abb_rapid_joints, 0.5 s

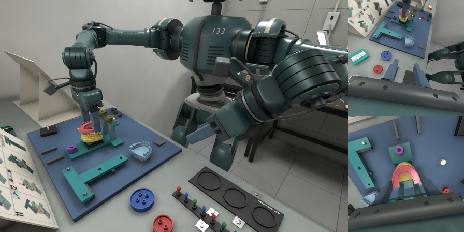R joints 94 36 -101 89 -87 82 -120, 508 -174 950, 0 0 -100, -14 -99 0, 72. L joints 87 64 -86 99 128 -67 118, 461 197 1041, 0 -71 -71, -100 0 0, 41. Torso joints 412. Base. Camera 759 342 1249, -72 -52 -46, -60 80 3
T_ROB_R: MoveAbsJ [93.6,36.5,-100.5,89.4,-87.0,81.5,-119.8], vmax, fine, tool0;
T_ROB_R: g_MoveTo 71.8;
T_ROB_L: MoveAbsJ [86.8,64.1,-85.6,99.2,127.5,-67.3,117.5], vmax, fine, tool0;
T_ROB_L: g_MoveTo 40.5;
Set_torso [412.0];
Set_base [0.0,0.0,0.0];

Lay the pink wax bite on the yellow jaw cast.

T_ROB_R: MoveAbsJ [93.1,36.2,-100.7,89.3,-87.5,81.0,-120.2], vmax, fine, tool0;
T_ROB_R: g_MoveTo 68.9;
Set_base [-0.1,-0.2,0.0];
